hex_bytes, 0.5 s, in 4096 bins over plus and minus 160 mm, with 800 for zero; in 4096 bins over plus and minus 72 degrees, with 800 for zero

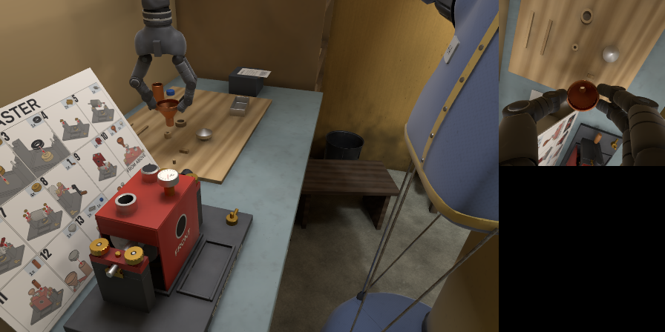R -191 331 788, 0 100 1, 100 0 6, 49, tips 0 -36 176, 15 35 178, -15 35 178. Camera 1293, 1 55 84, 100 -3 0

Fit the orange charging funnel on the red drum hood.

27C7F360B8067FA715C67800800800800800800800800800
